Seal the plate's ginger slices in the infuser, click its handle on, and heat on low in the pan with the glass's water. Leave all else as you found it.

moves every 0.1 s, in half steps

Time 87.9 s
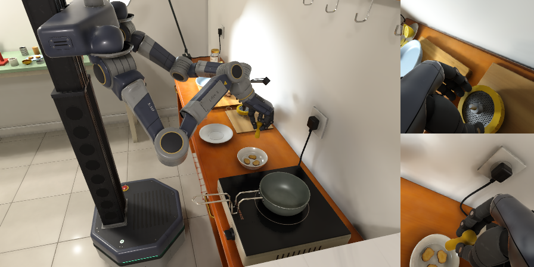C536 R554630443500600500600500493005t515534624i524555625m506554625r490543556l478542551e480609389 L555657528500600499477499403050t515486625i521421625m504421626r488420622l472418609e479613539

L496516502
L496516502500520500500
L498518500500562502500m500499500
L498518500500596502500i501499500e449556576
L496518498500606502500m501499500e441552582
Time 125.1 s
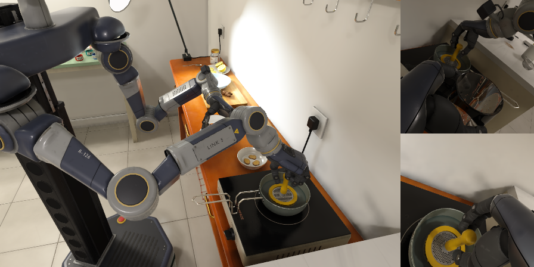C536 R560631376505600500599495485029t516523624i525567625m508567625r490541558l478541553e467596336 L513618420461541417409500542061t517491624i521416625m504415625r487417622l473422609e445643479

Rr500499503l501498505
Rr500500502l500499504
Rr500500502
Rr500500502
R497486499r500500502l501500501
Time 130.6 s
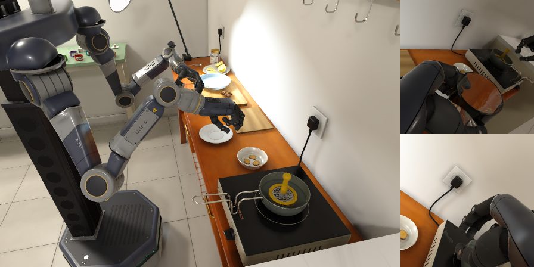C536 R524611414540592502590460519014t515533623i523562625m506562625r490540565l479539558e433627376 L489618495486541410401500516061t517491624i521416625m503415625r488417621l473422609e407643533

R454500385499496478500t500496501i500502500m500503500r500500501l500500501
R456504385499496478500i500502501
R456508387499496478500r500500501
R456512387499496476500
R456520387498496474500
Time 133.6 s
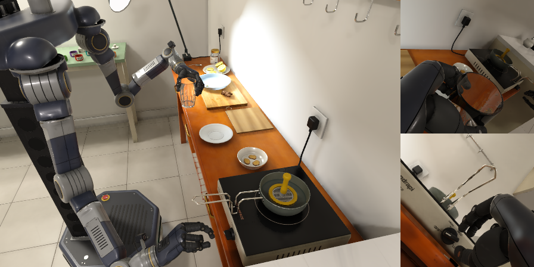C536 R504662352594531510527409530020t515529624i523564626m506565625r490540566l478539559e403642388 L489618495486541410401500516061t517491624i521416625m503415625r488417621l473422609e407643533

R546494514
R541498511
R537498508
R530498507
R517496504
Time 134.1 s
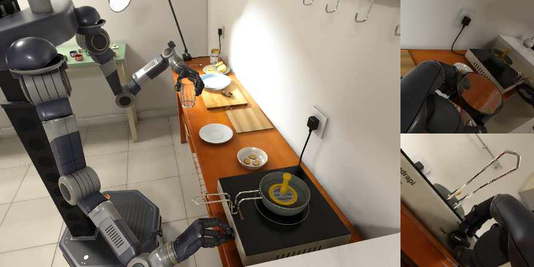C536 R516661355594531510527408530020t515529624i523564626m506564624r490540566l478539559e409640385 L489618495486541410401500515061t517491624i521416625m503415625r488417621l473422609e407643533

R504498501
hold
Rt500504500i500494499m500497500
Rt500505500m500501500 Li498523497m502513498
Ri500494499
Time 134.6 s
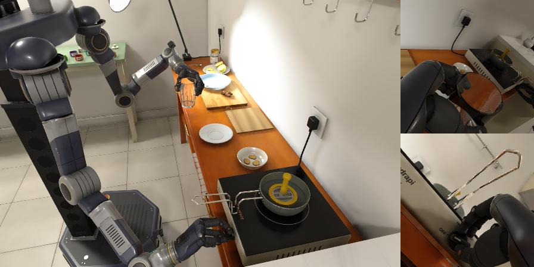C536 R516661355595531510527409530017t515531624i524561625m506564625r490540566l478539559e410640385 L489618495486541410401500516061t517491624i521416625m504415625r488417621l473422609e407643533

Rt500499500i500497500
Rt500509497i499495498m500495499r500500499l501500499
Rt501518494i498491497m500490497r500500497l501500497
Rt502526490i498487495m499488496
Rr500500497
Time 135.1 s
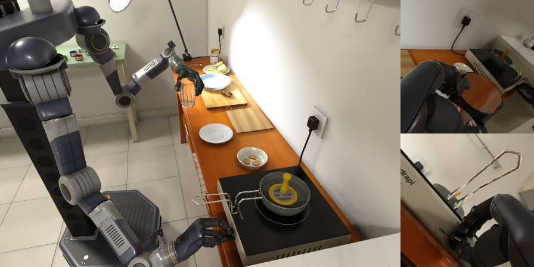C536 R516661355595531510527408530013t515533624i524561626m506562624r490540563l479539557e410640385 L489618495486541410401500516061t518491624i520416625m504415625r488417621l473422609e407643533

Rr500500497l501500498
Rt502522491i497486495m500496498l501500498
Ri497485494r500500497l500500498
R501498504503500503500r500501497l500500498
R502496502528500508500
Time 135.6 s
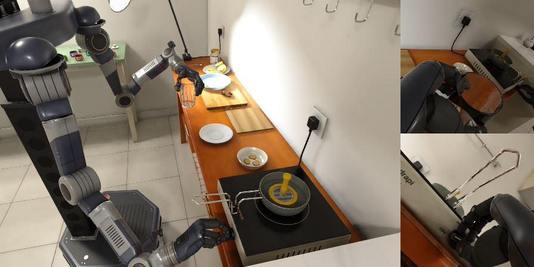C536 R516661355594532512528408526009t515534624i524562625m505555621r490540559l479539554e410640385 L489618495486541410401500516061t518491624i520416625m504415625r488417621l473422609e407643533

R504496501555500514500r500501498l500501498e492504508
R504496499567500516500
R504498499571500517500
R504498499573500516500t506523491i497486495r500501498l500501499
R504500499573500514500
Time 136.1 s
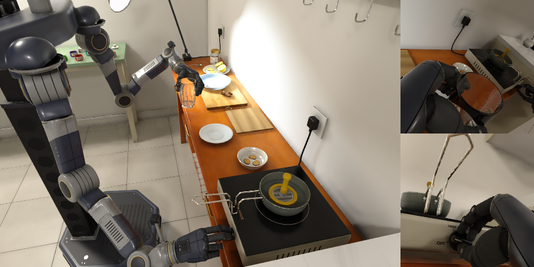C536 R516661355590531531540413472010t512534624i525561625m506556622r490541557l478541552e407642389 L488618495486541410401500516061t518491624i520416625m504415625r488417621l473422609e407642533

R504500499573500514500
R502500502571500517500t507523491r499502499l500501499e479508517
R502500502571500517500
R503500503571500517500
R503500503571500515500 Lt501461491i500523497m501512498r500504500
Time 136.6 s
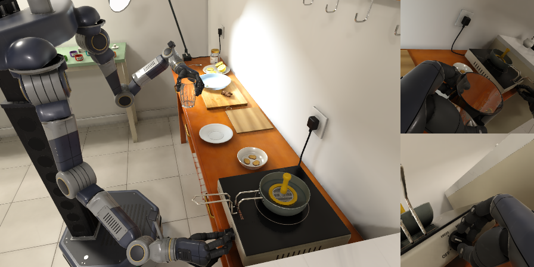C536 R516662354587514548549462421010t513534624i525561625m506556622r490543556l478542551e402644395 L489618495486541410401500516061t518491624i520416625m504415625r488417621l473422609e407643533

R503500505573500514500
R503498505573500516500t508523491
R504498507573498514500e481500496
R502498508573498514500e481498488
R502496508571498515500t509522491
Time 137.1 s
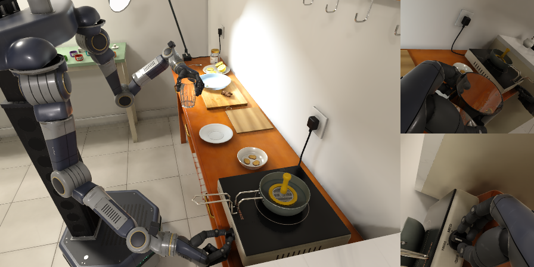C536 R516663354587492548549528417009t513535623i525562625m506557622r490543556l478542551e398644396 L489618495486541410401500516061t517491624i520416625m504415625r487417621l473422609e407643533

R504496507571498515500
R504494507572498512500
R502494510572498512500
R502494510573498514500e487490462
R503496512575498514500t510520492i496484494m500495498e490488457
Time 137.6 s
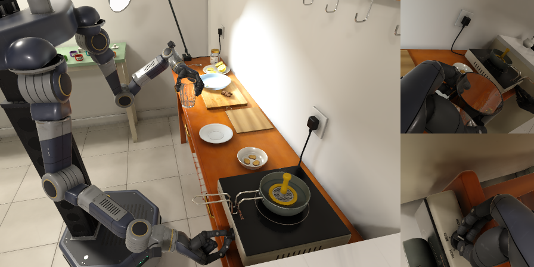C536 R516662354590474535540580455004t515538622i523557624m506557623r490543556l478542551e394643391 L488618495486541410401500516061t517491624i520416625m504415625r487417621l473422609e407643533

R505498513575498514500i498491497m499495498e497488462
R505498515574496512500e502488463
R505498515574496512500t506517493e504488464
R508496517570498511500t500512495i499493497m499497498e507488470
R508492517564498510500e508488473
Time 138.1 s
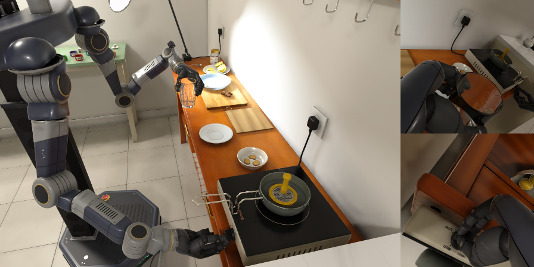C536 R515663354594469514529595515000t519544620i523557624m506557623r490543556l478542551e393640383 L488618494486541410401500516061t517491624i520416625m504415625r487417621l473422609e408643533

R508492517558498510500t499511496i499492497m500496498e509490475
R508490517549498507500t499513495i498489497m500493497e510492479
R509490514530498504500
R509490514512496499500i498489496m499491496
Rt500514494
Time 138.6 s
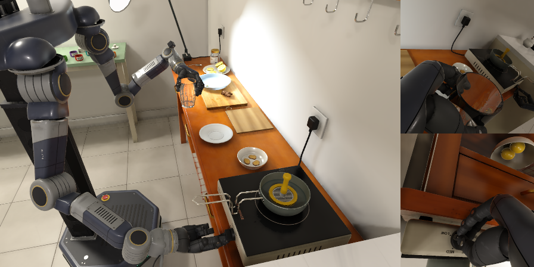C536 R515663354596472506524588542000t518544621i523556625m506558623r490543556l478542551e394638379 L488618494486541410401500516061t517491624i520416625m504415625r487417621l473422609e407642533

hold
R498498502500500500500
hold
R501496504
hold
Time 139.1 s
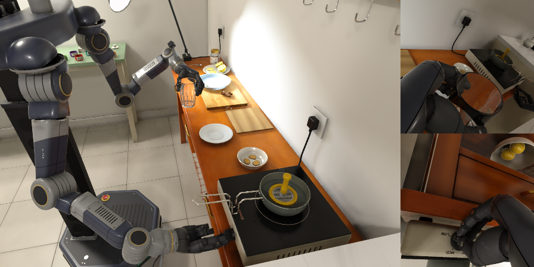C536 R515664354596472505523588541000t518544621i523555624m505557623r490543556l478542551e394638379 L489618495486541410401500515061t517491624i520416625m504415625r487417621l473422609e407642533

R498498500500500500500
hold
hold
hold
Rt500516493m500492497
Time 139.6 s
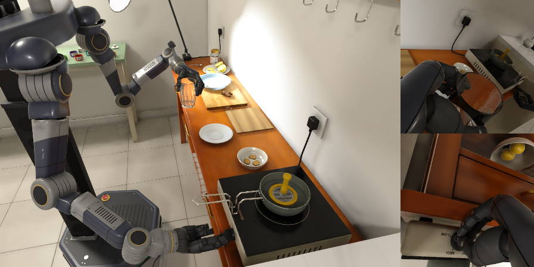C536 R515664354596472505523588541000t517544621i523554624m505557623r490543556l478542551e394638379 L489618495486541410401500515061t517491624i520416625m504415625r487417621l473422609e407643533

Rt500513495i499493497m500494498r500499501l500499501
Rt499501499i500500499m500499500r500499502l500500503
Rt498489502i500507501m501505501r501497506l501498507
Rt498486503i501509502m501507502r500498509l501498507
Rt498484503i500509501m501507501
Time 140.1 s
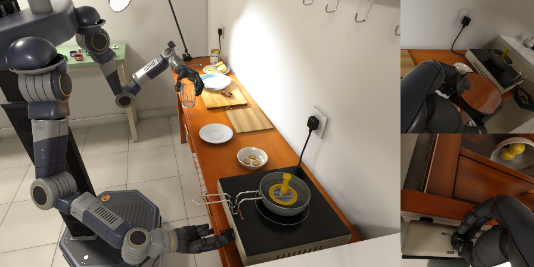C536 R515664354596472505524588541009t516536623i524560625m506561624r490540562l478540557e393638379 L489618495486541410401500516061t517491624i520416625m504415625r487417621l473422609e407643533

Rt499491501i500504500m500505501r500500504l501499503
Rt500498500r500500502
Rm500504501
R488498503500498498500m500505501
R473492506m500505502 Lt500461491i500523497m500512498
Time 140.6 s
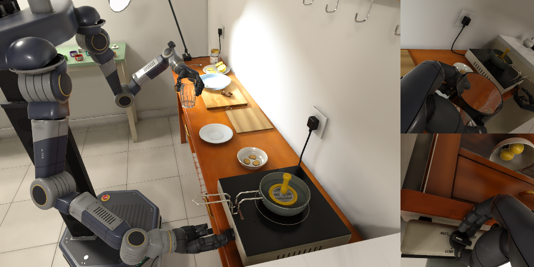C536 R513663354596471506523588542021t515529624i524564625m506566625r490540566l479539560e393639380 L489618495486541410401500516061t517491624i520416625m504415625r487417621l473422609e407643533

R451484501497498497500m500502501e480518550
R426482490493498495500m500498500e487526579
R411480485488500494500e497526589
R408476484488500494500e512520588
R421478487489498496500e519512565
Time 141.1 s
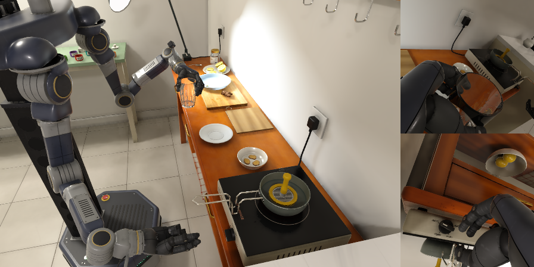C536 R494659351595469509526590535020t515529624i524564625m506565626r490540566l479539560e391644400 L488618495486541410401500516061t516491624i521416625m503415625r487416622l473422609e407643533

R441484493493498497500e513506540
R464490496495500497500e507502521
R485496497498500498500e504500507
hold
R498498500
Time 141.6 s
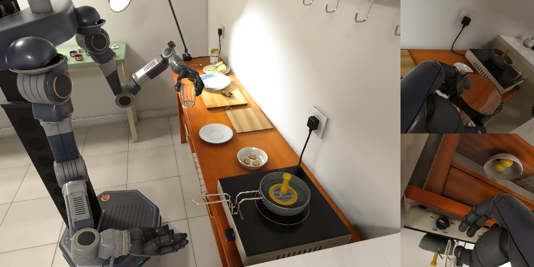C536 R486657350594468510527591532020t515529624i524564625m506565625r490540566l479539560e393645406 L489618495486541410401500516061t516491624i521416625m503415625r487416622l473422609e407642533

hold
L505506513
L515520531500502500500
L525532546500504500500
L529542557500506500500t502461491
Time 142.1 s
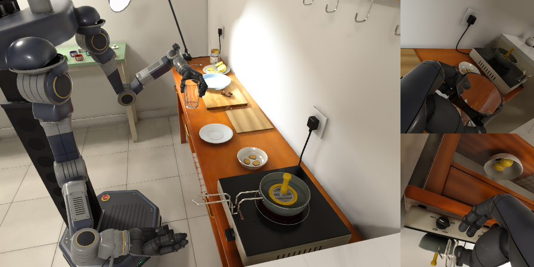C536 R486656350594468510527591532020t515529624i524564625m506565625r490540566l479539560e393645406 L493624502484541410402500518061t516491624i521416625m503415625r487416622l473422609e409642535

L532548560500508500500
L532552558500508500500
L528558551500506500500
L524564544500506500500
L517562531
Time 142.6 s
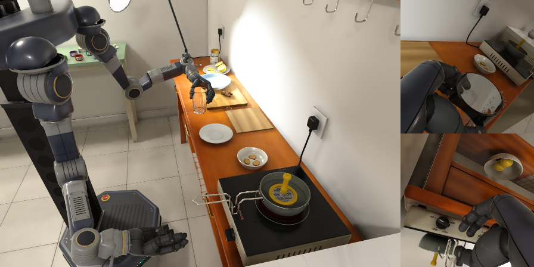C536 R486656350594468510527591532020t515529624i524564625m506565625r490540566l479539560e393645406 L501639516478540411403500524061t516491624i521416625m503415625r487416622l473422609e417637542

L508552519502502500500
L502542508502502500500
L498530502
L498524500
L498524500
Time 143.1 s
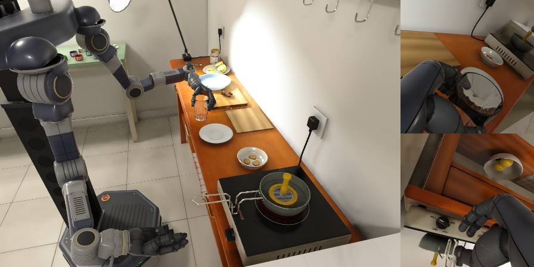C536 R486656350594468510527591532020t515529624i524564625m506565625r490540566l479539560e393645406 L502650518476541412403500526061t516491624i521416625m503415625r487416622l473422609e418637543

L498516498t503461491
L498504498
hold
hold
L498498500500500500500
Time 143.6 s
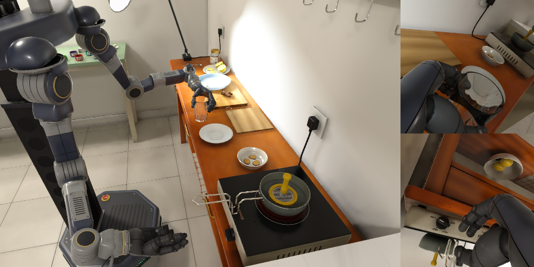C536 R486656350594468510527591532020t515529624i524564625m506565625r490540566l479539560e393645406 L502652518477541412403500526061t518491624i521416625m504415625r488417621l473422609e418637542

hold
hold
hold
L498498500
hold
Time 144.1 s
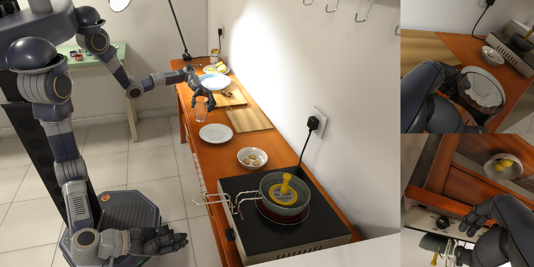C536 R486656350594468510527591532020t515529624i524564625m506565625r490540566l479539560e393645406 L502652518477541412403500526061t518491624i521416625m504415625r488417621l473422609e418637542

hold
hold
Lt500464493i499521498m501511499
Lt500483499i500509500m500505500r500502500
Lt500501500i500499500m500499500r500499500
